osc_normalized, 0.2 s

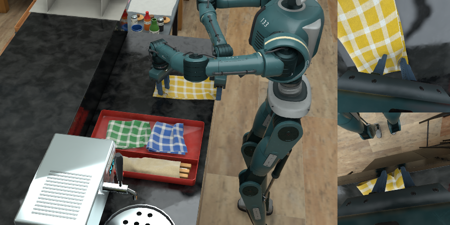R 263 83 17, 0 0 -100, 0 100 0, 38. L 495 87 15, -10 1 -100, 45 89 -4, 38. Base. Camera 247 1701 1359, 10 -73 -67, -99 -15 1

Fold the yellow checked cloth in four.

[-0.002, 0.005, 0.013, 0.000, 0.000, 0.000, 0.30, 0.006, 0.008, 0.013, 0.000, 0.000, 0.000, 0.31, 0.000, 0.000, 0.000]
